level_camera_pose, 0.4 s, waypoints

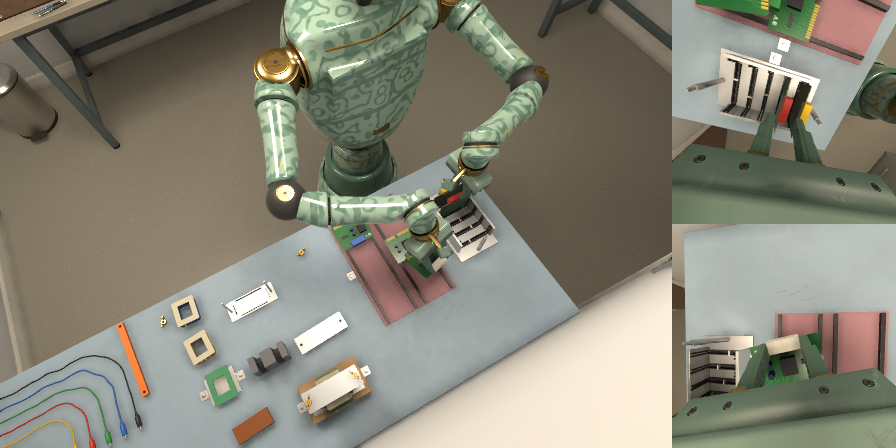R 186 1069 379, 31 91 -26, -75 7 -65, 43. L 259 1038 566, -3 100 1, -53 -3 85, 26. Base. Camera 1175, -6 91 42, 100 7 0
R547767345531591474425507435043 L565760391497600501447497585026 B500500500

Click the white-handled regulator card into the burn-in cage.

R548755361563574474452511413033 L566744384470595511423470556026
